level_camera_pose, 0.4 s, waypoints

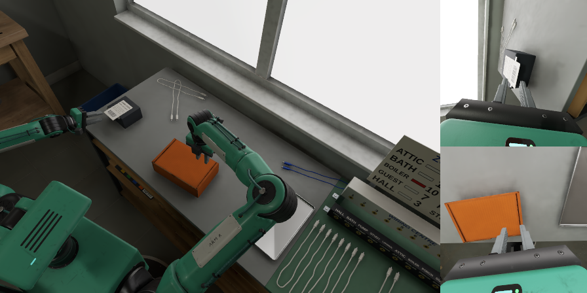R -35 907 611, 1 100 -1, 86 -1 -52, 28. L -522 983 881, 63 41 66, -28 91 -30, 26. Base. Camera 1888, 3 80 59, 100 -4 0
R491727403501600499586499448028 L369746470563541566472591470026 B500500500

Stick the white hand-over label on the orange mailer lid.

L376752477564537568475593473026
